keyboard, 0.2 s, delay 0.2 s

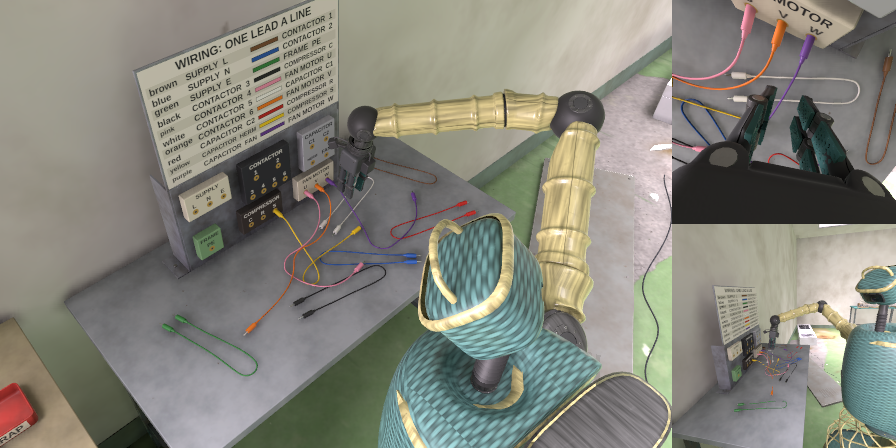R 38 1084 1201, -13 98 13, 68 0 73, 30. Base. Camera 1193, 0 72 70, 100 0 0

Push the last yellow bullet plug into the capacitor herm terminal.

> a7 f3 s6 q20 l1 z17
